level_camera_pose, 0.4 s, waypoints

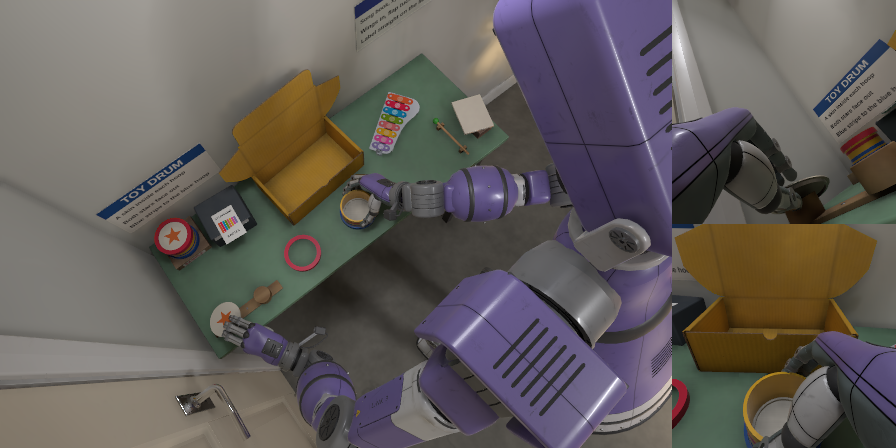R -35 1022 373, -49 84 -22, -45 -3 89, 75, tips 20 0 124, 22 90 125, 4 91 125, -13 87 122. L -322 1016 93, -83 40 38, 36 92 -16, 12, tips 14 -27 127, 21 -53 126, 4 -55 126, -13 -54 122. Base. Camera 1065, -8 95 31, 100 8 0
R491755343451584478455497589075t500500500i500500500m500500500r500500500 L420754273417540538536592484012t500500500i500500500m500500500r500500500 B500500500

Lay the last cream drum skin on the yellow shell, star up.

R491757343452585477455498589061t500535498i499481499m500488499r501495500 L418749274416539538535592484000t501476495i500510497m500506499r500506500
